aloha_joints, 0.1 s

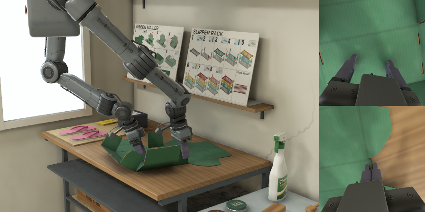R joints 44 3 -83 44 -41 -34 99, 504 -25 43, 21 4 -98, 19 -98 0, 6. L joints -13 7 -34 84 15 -50 10, 343 86 19, 35 -7 -94, -19 -98 0, 75. Torso joints 682. Base. Camera -10 -1869 695, 21 95 -23, 98 -22 0
[-0.219, 0.117, -0.587, 1.462, 0.254, -0.867, 0.179, 0.79, 0.776, 0.061, -1.448, 0.764, -0.722, -0.597, 1.726, 0.07, 0.682, 0.000, 0.000, 0.000]

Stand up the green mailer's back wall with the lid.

[-0.218, 0.111, -0.589, 1.443, 0.254, -0.859, 0.183, 0.79, 0.789, 0.082, -1.478, 0.810, -0.740, -0.597, 1.775, 0.00, 0.680, 0.000, 0.000, 0.000]
